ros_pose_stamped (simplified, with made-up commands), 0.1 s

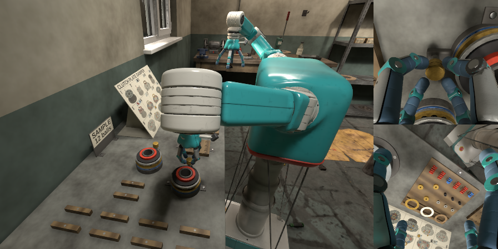R 280 -292 1152, 0 0 -100, 0 100 0, 126, tips 0 -72 123, 71 0 123, 0 71 123, -71 0 123. L 321 266 910, -1 0 -100, -83 55 0, 28, tips 0 20 124, 21 0 123, 0 -21 123, -20 0 123. Camera 155 756 1366, 29 -81 -51, -94 -34 1
right_pose: {position: {x: 0.2803, y: -0.2918, z: 1.1522}, orientation: {x: 0.000, y: 1.000, z: -0.001, w: 0.002}}
right_gripper: {position: 0.1261}
right_thumb: {thumb_x: 0.0000, thumb_y: -0.0715, thumb_z: 0.1233}
right_index: {index_x: 0.0713, index_y: 0.0000, index_z: 0.1234}
right_middle: {middle_x: 0.0000, middle_y: 0.0713, middle_z: 0.1234}
right_ring: {ring_x: -0.0713, ring_y: 0.0000, ring_z: 0.1234}
left_pose: {position: {x: 0.3207, y: 0.2658, z: 0.9105}, orientation: {x: 0.474, y: -0.881, z: -0.001, w: 0.004}}
left_gripper: {position: 0.0283}
left_thumb: {thumb_x: 0.0000, thumb_y: 0.0203, thumb_z: 0.1235}
left_index: {index_x: 0.0207, index_y: 0.0000, index_z: 0.1230}
left_middle: {middle_x: 0.0000, middle_y: -0.0214, middle_z: 0.1232}
left_ring: {ring_x: -0.0202, ring_y: 0.0000, ring_z: 0.1228}

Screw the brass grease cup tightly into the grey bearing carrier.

right_pose: {position: {x: 0.2803, y: -0.2918, z: 1.1523}, orientation: {x: 0.000, y: 1.000, z: -0.001, w: 0.002}}
right_index: {index_x: 0.0714, index_y: 0.0000, index_z: 0.1233}
right_middle: {middle_x: 0.0000, middle_y: 0.0714, middle_z: 0.1233}
right_ring: {ring_x: -0.0714, ring_y: 0.0000, ring_z: 0.1233}
left_pose: {position: {x: 0.3208, y: 0.2662, z: 0.9129}, orientation: {x: 0.676, y: -0.737, z: -0.002, w: 0.005}}
left_gripper: {position: 0.0292}
left_thumb: {thumb_x: 0.0000, thumb_y: 0.0205, thumb_z: 0.1235}
left_index: {index_x: 0.0198, index_y: 0.0000, index_z: 0.1233}
left_middle: {middle_x: 0.0000, middle_y: -0.0216, middle_z: 0.1232}
left_ring: {ring_x: -0.0211, ring_y: 0.0000, ring_z: 0.1228}
